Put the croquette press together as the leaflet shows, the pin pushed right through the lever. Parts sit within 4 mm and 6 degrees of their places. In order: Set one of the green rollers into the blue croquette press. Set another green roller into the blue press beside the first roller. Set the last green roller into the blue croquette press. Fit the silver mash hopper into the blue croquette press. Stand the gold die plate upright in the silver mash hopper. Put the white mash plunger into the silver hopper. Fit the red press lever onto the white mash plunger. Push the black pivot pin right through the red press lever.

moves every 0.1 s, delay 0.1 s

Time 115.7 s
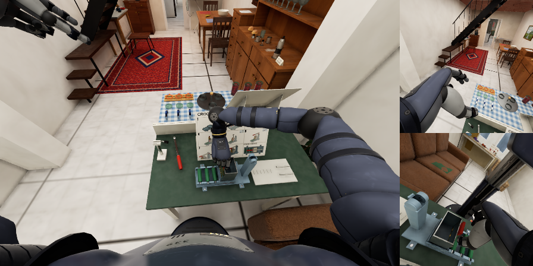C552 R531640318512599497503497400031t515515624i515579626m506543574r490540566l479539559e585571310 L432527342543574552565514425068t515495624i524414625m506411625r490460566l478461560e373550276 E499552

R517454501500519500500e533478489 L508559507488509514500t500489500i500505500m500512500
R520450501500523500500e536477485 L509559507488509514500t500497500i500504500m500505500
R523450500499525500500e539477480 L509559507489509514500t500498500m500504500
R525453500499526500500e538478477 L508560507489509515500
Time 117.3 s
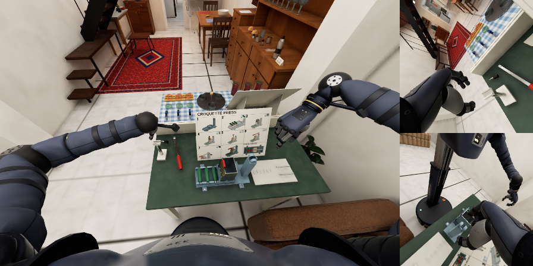C552 R582605318502599488409497459031t515515624i515579626m506543574r490540566l479539559e633554266 L443633351465594499506501400042t515482624i524425625m506425625r490460566l479461560e389581288 E499552

L503526501499503506500e509507505
L502513500
L500505500500501500500
L499501500
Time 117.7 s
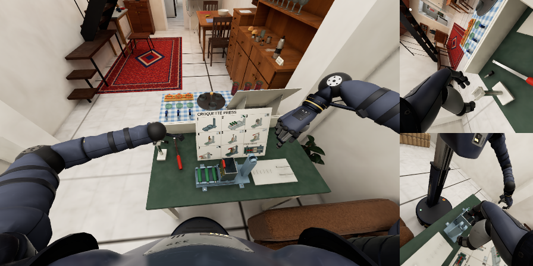C552 R582605318502599488409497459031t515515624i515579626m506543574r490540566l479539559e633554266 L444643352458591499502500400042t515482624i524425625m506425625r490460566l479461560e394586290 E499552

hold
hold
hold
L500505500
L500510500500499500500
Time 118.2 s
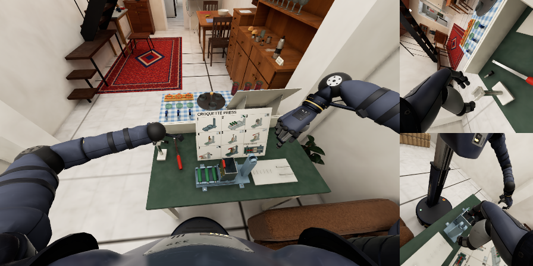C552 R582605318502599488409497459031t515515624i515579626m506543574r490540566l479539559e633554266 L444643352458591500501500400042t515482624i524425625m506425625r490460566l479461560e394586290 E499552

L500516500
L499519500
L499515500
L500508500
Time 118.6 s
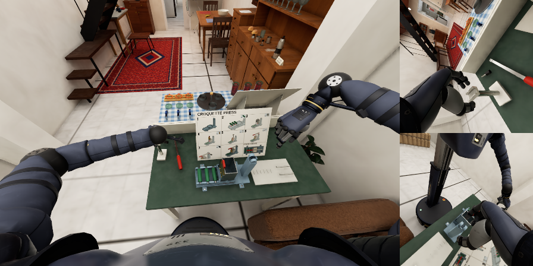C552 R582605318502599488409497459031t515515624i515579626m506543574r490540566l479539559e633554266 L444649352458591499502500400042t515482624i524425625m506425625r490460566l479461560e395589289 E499552

L500504499
hold
L500500500
hold
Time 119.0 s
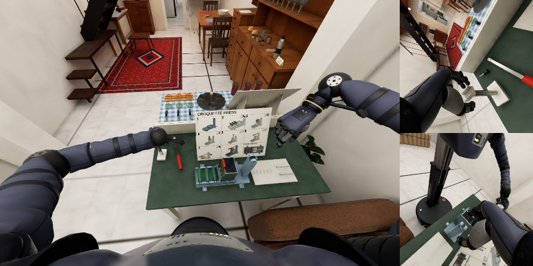C552 R582605318502599488409497459031t515515624i515579626m506543574r490540566l479539559e633554266 L444652352458591499502500400042t515482624i524425625m506425625r490460566l479461560e395590289 E499552

Lt500496500i500504500m501504500
Lt500488500i500512500m501512500
Lt500488500i500512500m500512500
Lt500489500m500506500
Lt500502500i500505500m500502500
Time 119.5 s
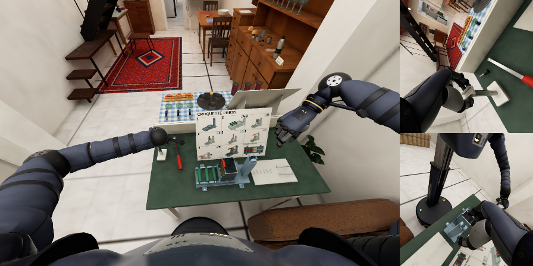C552 R582605318502599488409497459031t515515624i515579626m506543574r490540566l479539559e633554266 L444652352458591499502500400022t515472625i524436625m506436626r490460566l479461560e395590289 E499552

Lt501492498i499504499m500505498r500500499l500500499
Lt502482494i498508497m499510496r500500497l500500498
Lt503473491i498510496m499512495l500500497
Lt502475491m499511495r500500497
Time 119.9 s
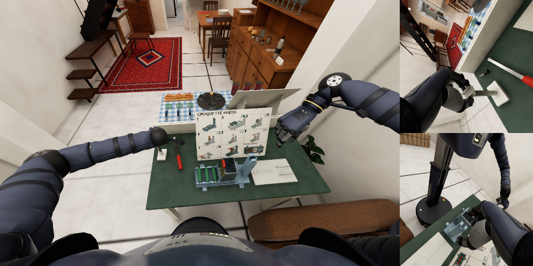C552 R582605318502599488409497459031t515515624i515579626m506543574r490540566l479539559e633554266 L444652352458591499502500400019t515471624i523437625m506437625r490460564l479461558e395590289 E499552

Lt502475491i499513496m499513495r500500497l501499497
hold
Lr500500497l500499498
Ll500500498
L500499500t502476492i498512496m500512495r499500497l500500498
L500496500t501477492i498511496l500499498
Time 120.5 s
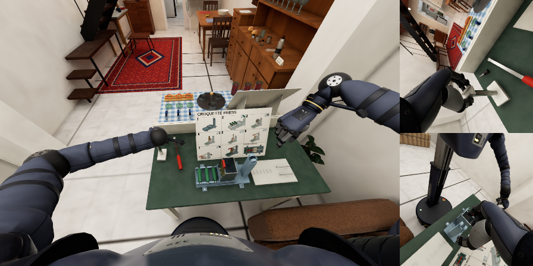C552 R582605318502599488409497459031t515515624i515579626m506543574r490540566l479539559e633554266 L444652352458591499502500400018t515471624i524437625m506437626r491460560l479460554e395590289 E499552

L500491499t501478492m500511495r500499498
L503483498500503500500t501478493l500499499
L506477497500508500500t501479493i498510497r500499499l500499499
L510470496499514501500r499499499e490482501
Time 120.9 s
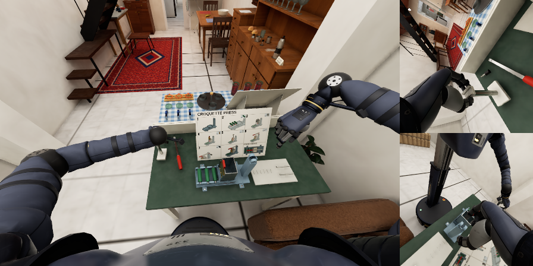C552 R582605318502599488409497459031t515515624i515579626m506543574r490540566l479539559e633554266 L445648351458591500500500400019t515471624i524437625m506437625r490459557l479459552e394588289 E499552

L514466494499519501500e488479501
L517464492500523501500e487480498
L518465491500525501500r500498499e487481496
L518464491499525501500e488479497
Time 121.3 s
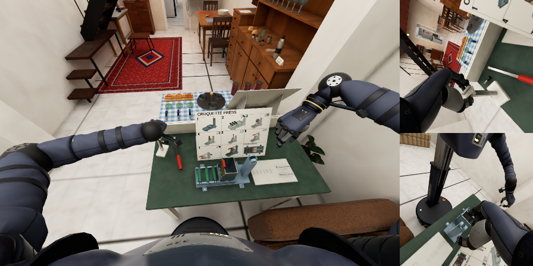C552 R582605318502599487409497459031t515515624i515579626m506543574r490540566l479539559e633554266 L450634349458590511473499404019t515471624i523437625m506437625r490458556l478458551e389580289 E499552

L518465491499526501500e489479497
L519465491500526501500e490479497
L518465492500525500500
L518465492500525500500
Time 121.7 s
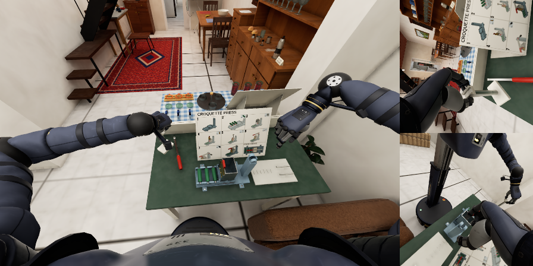C552 R582605318502599488409497459031t515515624i515579626m506543574r490540566l479539559e633554266 L458619346463589526438498421019t515471624i523437625m506437625r490457556l478458551e385572288 E499552

L518465492500526501500
L518465492500526501500
L519466491500526501500
L521472490500526501500
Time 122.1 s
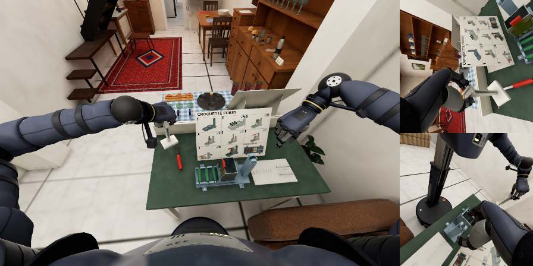C552 R582605318502599488409497459031t515515624i515579626m506543574r490540566l479539559e633554266 L467604343475589539413497451019t515471624i523437625m506437625r490457556l478458551e382563287 E499552

L525479490500526500500
L529487489500525500500
L532493488501525500500e511495513
L535498486501526501500
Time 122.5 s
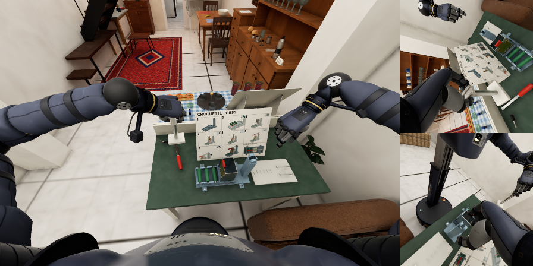C552 R582605318502599488409497459031t515515624i515579626m506543574r490540566l479539559e634554267 L478594338491588546401496488019t515471624i523437625m506437625r490457556l478458551e384559290 E499552

L536500486501526501500
L536500486501526500500
L536500486501526500500
L535499486501526500500
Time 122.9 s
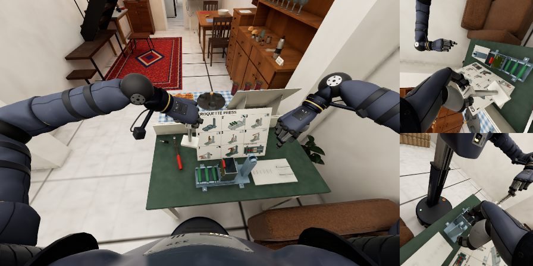C552 R582605318502599488409497459031t515515624i515579626m506543574r490540566l479539559e633554266 L494594332509588547404495527019t515471624i523437625m506437625r490457556l478458551e392558298 E499552

L535499487501526500500
L536500487501525500500
L536500487501525500500
L536500487501526500500e539504518
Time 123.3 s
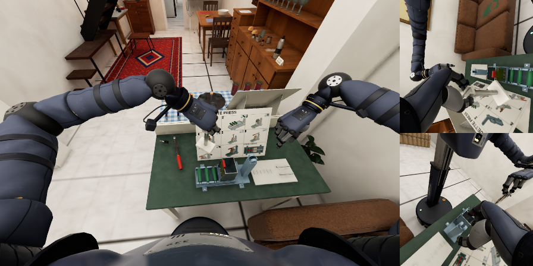C552 R582605318502599488409497459031t515515624i515579626m506543574r490540566l479539559e633554266 L511594326526587542421494561019t515471624i523437625m506437625r490457556l478458551e405561306 E499552

L536500487501526500500e540504516
L534504488501526499500e540507513
L530509490501525499500t500478493i499510497e540509510
L525517492501525499500e538511507
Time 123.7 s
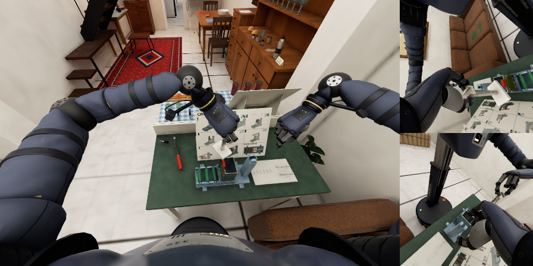C552 R582605318502599488409497459031t515515624i515579626m506543574r490540566l479539559e633554266 L527595320541586529451493587019t515471624i523437625m506437625r490457556l478458551e423564313 E499552

L520523493501524499500e535514504
L513527495501519500500
L507527497502514500500
L503523498501508499500
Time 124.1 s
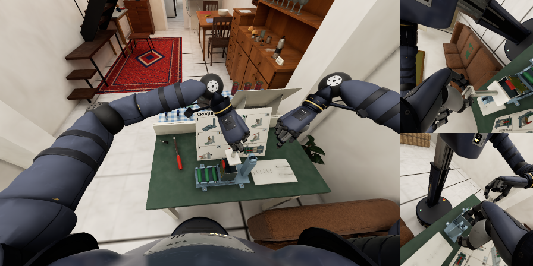C552 R582605318502599488409497459031t515515624i515579626m506543574r490540566l479539559e633554266 L536604316549586515483493598019t514471624i523437625m506437625r490457556l478458551e437569315 E499552

L500517499500504500500
L498511500
L498506500501500500500t501479493i499509497
hold
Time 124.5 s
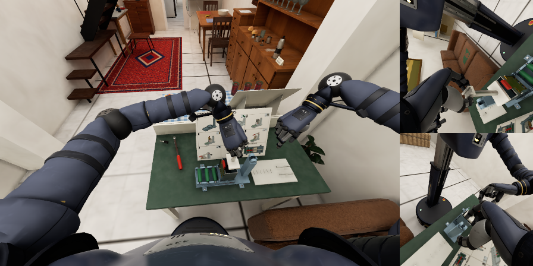C552 R582605318502599488409497459031t515515624i515579626m506543574r490540566l479539559e633554266 L537612316550586511492492599019t514471624i523437625m506437625r490457556l478458551e440574314 E499552

hold
hold
L495504499499499499500
L492508498498499498500
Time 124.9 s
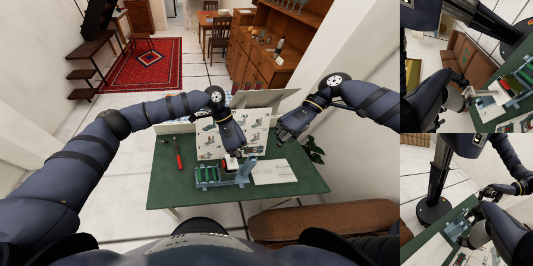C552 R582605318502599488409497459031t515515624i515579626m506543574r490540566l479539559e633554266 L537613316550586512492492599019t514471624i523438625m506437625r490457556l478458551e439574314 E499552

L494508498
L497506498
L498504497
L497501496
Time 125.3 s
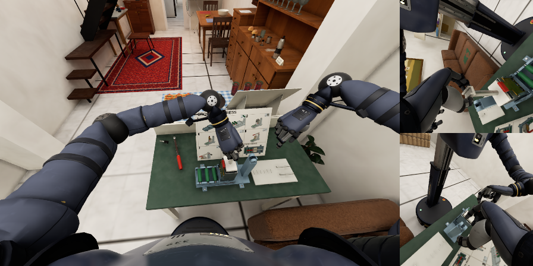C552 R582605318502599488409497459031t515515624i515579626m506543574r490540566l479539559e634554266 L535616315552585510491494599019t514471624i523438625m506437625r490457556l478458551e437577312 E499552

L496499496
L497500497
L498502498
L499504499e500497501
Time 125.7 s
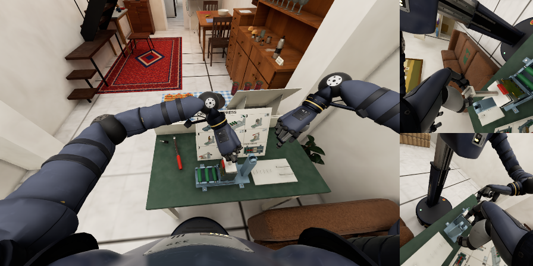C552 R582605318502599488409497459031t515515624i515579626m506543574r490540566l479539559e633554266 L533617314552585510491494599019t514471624i523438625m506437625r490457556l478458551e435578312 E499552

L501505501499500501500e503498501
L502506503498500502500
L502504501
L501501500
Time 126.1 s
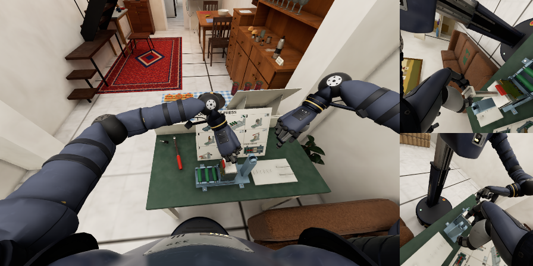C552 R582605318502599488409497459031t515515624i515579626m506543574r490540566l479539559e633554266 L533619314550586509491495599019t514471624i524438625m506437625r490457556l478458551e436578312 E499552

Lt503478493
hold
L500501500
L504507503497500503500
L507513506495501507500
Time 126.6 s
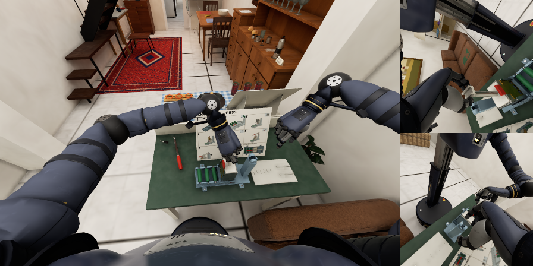C552 R582605318502599488409497459031t515515624i515579626m506543574r490540566l479539559e633554266 L534620314550586509491495599019t514471624i524438625m506437625r490457556l478458551e436578312 E499552

L508520507495501506500
L507524506496500504500
L503527504498500503500
L501527503
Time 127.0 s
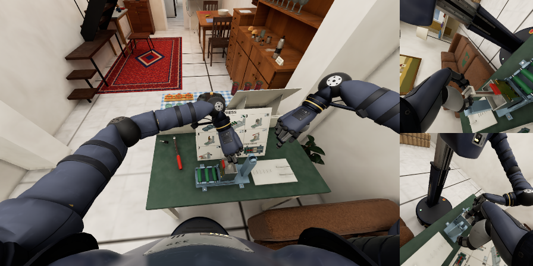C552 R582605318502599488409497459031t515515624i515579626m506543574r490540566l479539559e633554266 L537628317543590502492502600019t514471624i524438625m506437625r490457556l478458551e445581312 E499552

L500525501e505508497
L500520500
L500514500
L500510499
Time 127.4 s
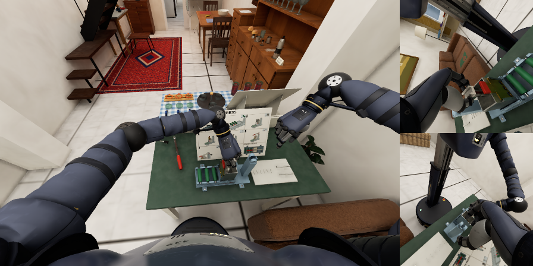C552 R582605318502599488409497459031t515515624i515579626m506543574r490540566l479539559e633554266 L537639318542591502492502600019t515471624i524437625m506437625r490457556l478458551e448585310 E499552

hold
hold
hold
hold
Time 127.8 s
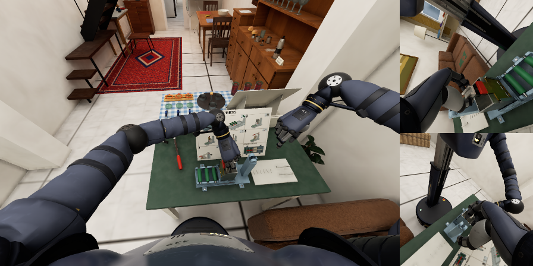C552 R582605318502599488409497459031t515515624i515579626m506543574r490540566l479539559e633554267 L537642317542591502492502600019t515471624i524437625m506437625r490457556l478458551e449586310 E499552

L500501500t501489497i499505499m500506498
Lt500501500i500501500m500501500
Lt500502500i500499500m500499500
Lt500502500i500497500m500497500
Lt500503500i500496500m500496500
Lt500507500i500492500m500492500r500501502l500501501
Lt500508500i500491500m500490500r500504504l500500503
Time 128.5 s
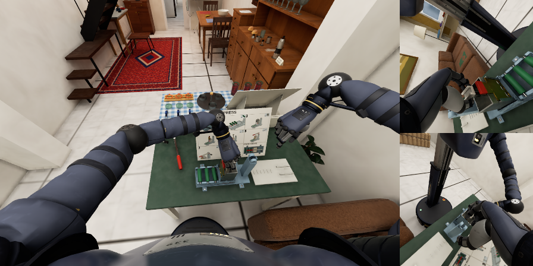C552 R582605318502599488409497459031t515515624i515579626m506543574r490540566l479539559e633554266 L537642317542591502492502600025t514474624i524434625m507434626r490457556l478458551e449586310 E499552

Li500493500r500501505l500501503
Lr500501503l501502506
Lr500499504
Lt501500500l500500503
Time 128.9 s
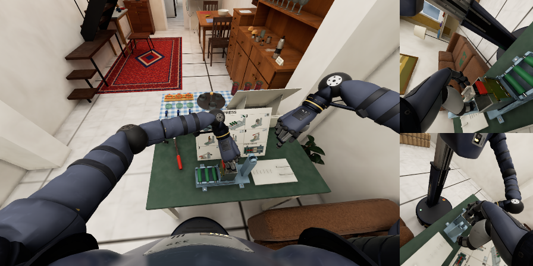C552 R582605318502599488409497459031t515515624i515579626m506543574r490540566l479539559e633554267 L537642317542591502492502600042t514482624i524425626m507424626r490459561l478460555e449586310 E499552

Lr500500503l500500502
hold
hold
L499495500t500495500i500505500m500506500r500501502
L499490501499499500500
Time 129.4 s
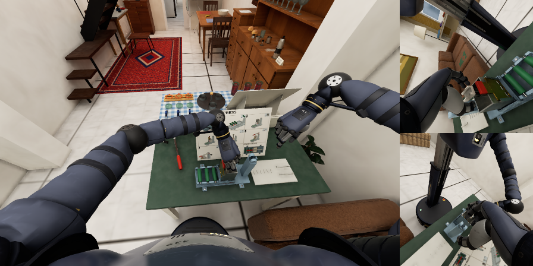C552 R582605318502599488409497459031t515515624i515579626m506543574r490540566l479539559e633554266 L537642317542591502492502600043t515482624i524425626m507424626r490459565l478461559e449586310 E499552

L498479502499497500500t500495500i500505500m500506500
L497468502500494500500t500499500i500501500m500501500
L494457503501490500500t500494499i500504500m500504499r500500499e479480507
L491451504500486500500t500497500i500502500m500501500r500499500e473476507
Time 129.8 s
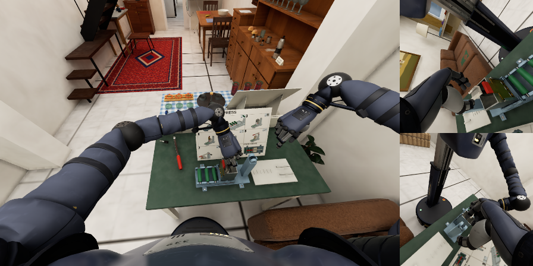C552 R582605318502599488409497459031t515515624i515579626m506543574r490540566l479539559e633554266 L536633318542591504487502599031t515477625i524430626m507431626r490460566l478461559e445583311 E499552

L485452508500482499500t500495499i500503499m500504499r500500499e468477505
L477460513500481499500t500501500i500499500m500499500r500500501
L468473520500480499500i500499500m500499500
L460486525500480500500
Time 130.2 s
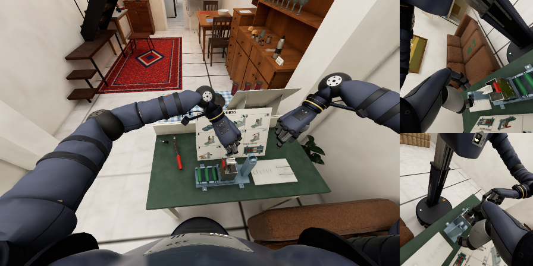C552 R582605318502599488409496459031t515515624i515579626m506543574r490540566l479539559e633554267 L530613322540590515463501593024t515472624i524433625m507434625r490460566l478461559e431573313 E499552

L454494529500480500500
L451498531500480500500e456496484
L450500532500480500500e458494482
L451501532501480500500e462495481
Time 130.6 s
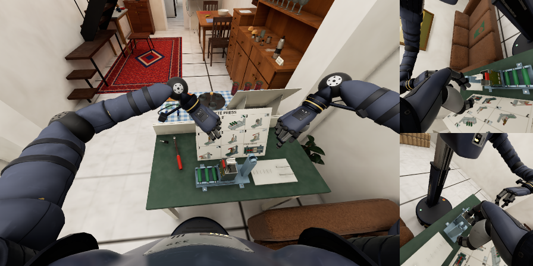C552 R582605318502599488409497459031t515515624i515579626m506543574r490540566l479539559e633554266 L511610335534590526436501577027t515474624i524432625m507432625r490460567l478461559e412571308 E499552

L453505530501480500500e467498481
L457510528500480500500e472501481
L463522525501480500500e478506482
L470535520501480500500e482509483
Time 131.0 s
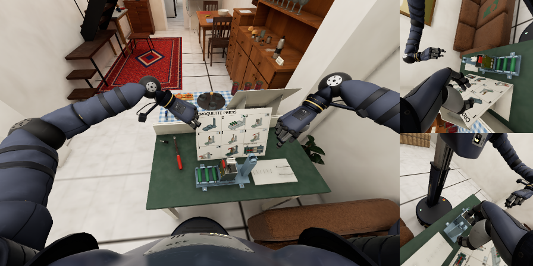C552 R582605318502599488409497459031t515515624i515579626m506543574r490540566l479539559e634554266 L488613351523590537414501551027t515474624i524432625m507432625r490460567l478461559e396571298 E499552

L476546515501479500500
L480552513501479500500r500500499
L482555512501480500500
L482556513501480501500
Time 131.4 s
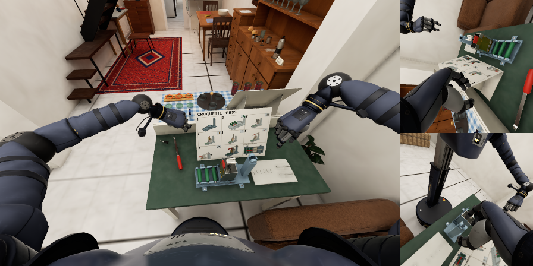C552 R582605318502599488409497459031t515515624i515579626m506543574r490540566l479539559e633554266 L478630357512590542403501525027t515474624i524432625m507432625r490460566l478461559e392576293 E499552

L482556513501480501500
L482556512501480500500e506519495
L483553512501481500500
L485549511501483500500
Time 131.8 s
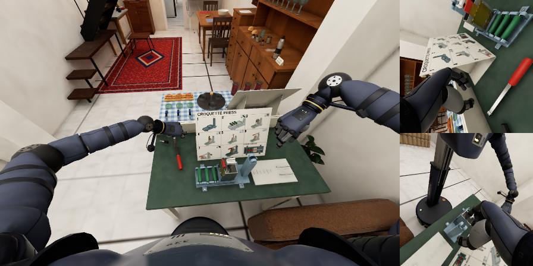C552 R582605318502599488409497459031t515515624i515579626m506543574r490540566l479539559e633554266 L470655363498590544400500495028t515475624i524432625m507432625r490460566l478461559e393585290 E499552

L489541508501487500500
L493531505501491501500
L497519503500495501500
L500509501500498500500
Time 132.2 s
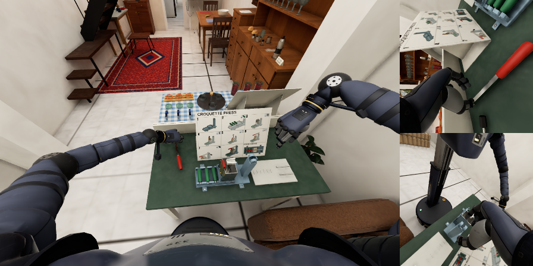C552 R582605318502599488409497459031t515515624i515579626m506543574r490540566l479539559e633554266 L464673367489589544403500475028t515475624i524432625m507432625r490460566l478461559e398594289 E499552

hold
hold
hold
L500500500
L500501500
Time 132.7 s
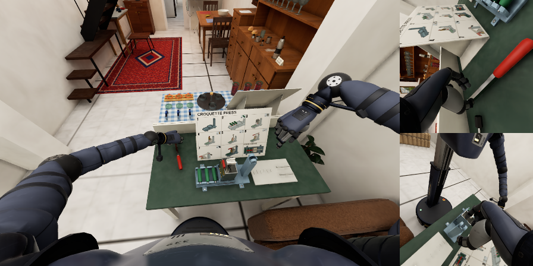C552 R582605318502599488409497459031t515515624i515579626m506543574r490540566l479539559e633554266 L464675367488589543404500473028t515475624i524432625m507432625r490460566l478461559e399595288 E499552

L500505500
L500510500
L500515500
L499519501501500500500
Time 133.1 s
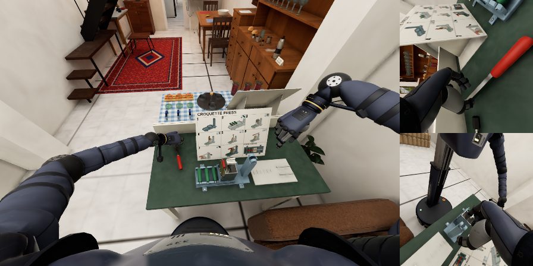C552 R582605318502599488409497459031t515515624i515579626m506543574r490540566l479539559e633554267 L464678367488589543404500473028t515475624i524432625m507432625r490460566l478461559e400596289 E499552

L499516500
L500509499
L500503500
hold
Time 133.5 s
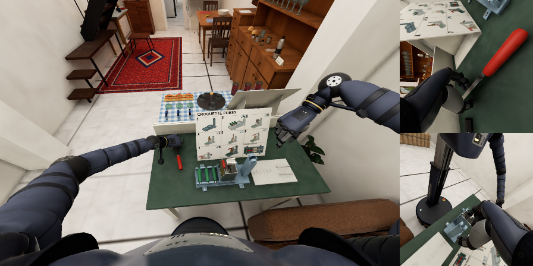C552 R582605318502599488409497459031t515515624i515579626m506543574r490540566l479539559e633554266 L464684367488589544404500473027t515475624i523433625m507432625r490460566l478461559e403599289 E499552

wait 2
Lt500496500i500504500m500505500
hold
Lt500496500i500504500m500505500
Lt500497500i500504500m500505500
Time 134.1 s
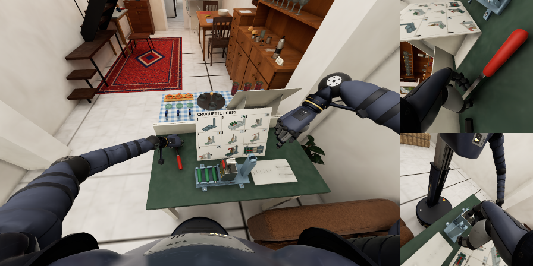C552 R582605318502599488409497459031t515515624i515579626m506543574r490540566l479539559e633554267 L464684367488589544404500473022t515472624i523435625m507436625r490460566l478461559e403599289 E499552

Lt500497500i500504500m500505500
Lt500497500i500505500m500505500
Lt500497500i501505500m500505500
Lt500497500i501505500m500501500
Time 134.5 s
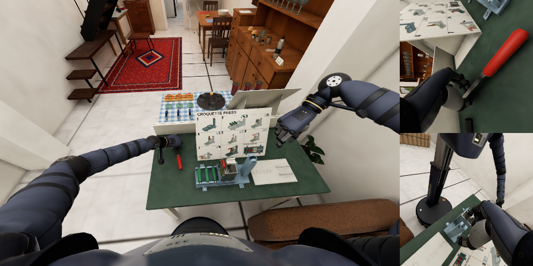C552 R582605318502599488409497459031t515515624i515579626m506543574r490540566l479539559e633554267 L464684367488589544404500473013t515468624i523439625m507441626r490460566l478461559e403599289 E499552

Lt499501500i500506500
Li500506500
Lt500496499i499503499m499504499
Lt501485496i499505497m499507497r500500498l501500498
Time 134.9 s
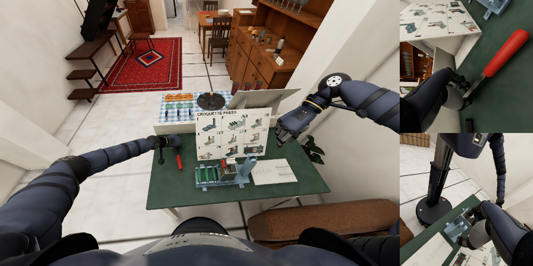C552 R582605318502599488409497459031t515515624i515579626m506543574r490540566l479539559e633554267 L464683368488589544404501473011t515469624i524444626m507442626r490460566l478461559e403599289 E499552

Lt502478492i498509495m499510495r500500497
Lt503477491i498511495m499511494r500500497l501500497
Lt503478492r500500497
Lr500500497l500500498
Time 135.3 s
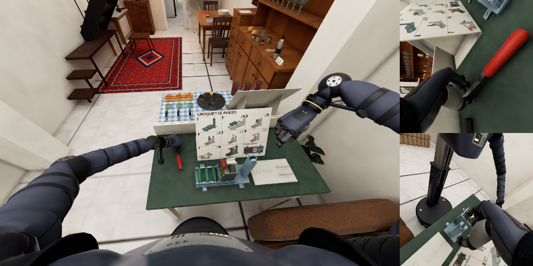C552 R582605318502599488409497459031t515515624i515579626m506543574r490540566l479539559e633554267 L464684367488589544404500473007t515465624i524444625m506444625r490460563l479461557e403599289 E499552

Lm500511495r500500497l500500498
Lr500500497l500499498
hold
L499499500r500499498l500499498
L499496500
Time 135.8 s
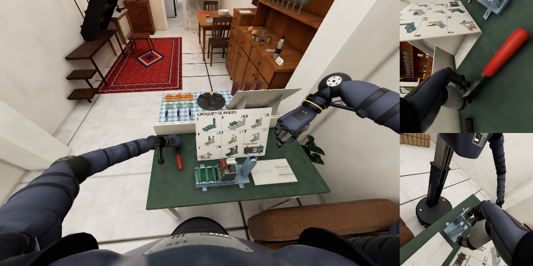C552 R582605318502599488409497459031t515515624i515579626m506543574r490540566l479539559e633554267 L464683367488589544404500473007t515465624i524444625m506444625r490460559l479460554e403599289 E499552

L500488500500501500500t502482494i498509497m499509496r500499498l500499498
L501476500500503500500t502484494i498508497m499508496
L502465499500507501500t502482493i497509496m499509495r499499499
L504455497499511502500t502479492i497511496m500510495
